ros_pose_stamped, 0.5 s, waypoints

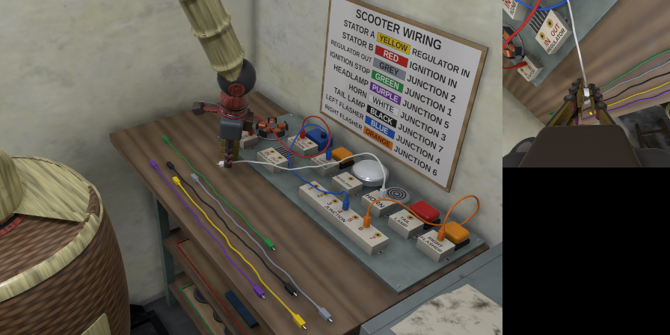R 104 -603 90, 29 -16 -94, -61 73 -31, 11. Base. Camera -707 133 806, 58 -59 -56, -71 -71 0
pose: {position: {x: 0.1044, y: -0.6026, z: 0.0901}, orientation: {x: -0.344, y: 0.924, z: -0.127, w: 0.109}}
gripper: {position: 0.0109}
base: {forward: 0.0000, left: 0.0000, turn_left: 0.000}

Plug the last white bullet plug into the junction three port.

pose: {position: {x: 0.0121, y: -0.6231, z: 0.1408}, orientation: {x: -0.469, y: 0.851, z: -0.177, w: -0.155}}
gripper: {position: 0.0000}
